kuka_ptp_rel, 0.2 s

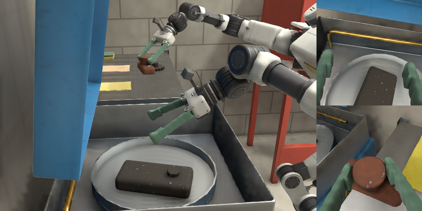R joints 138 61 -77 85 -54 13 83, 816 -383 260, 65 52 -56, 62 -78 0, 54. L joints 142 40 -84 105 -69 -42 144, 824 244 245, 86 -2 -50, -2 -100 0, 124. Torso joints 187. Camera 875 1054 671, -7 -91 -41, -100 8 -1

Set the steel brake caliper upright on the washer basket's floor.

R: PTP_REL {A1 -1.10, A2 -2.16, A3 1.05, A4 3.27, A5 0.89, A6 -1.91, A7 2.34}
R: GRIP(40.5)
L: PTP_REL {A1 -0.17, A2 -0.06, A3 -0.09, A4 0.04, A5 0.11, A6 -0.16, A7 0.01}
SET_torso({t1 1.5})
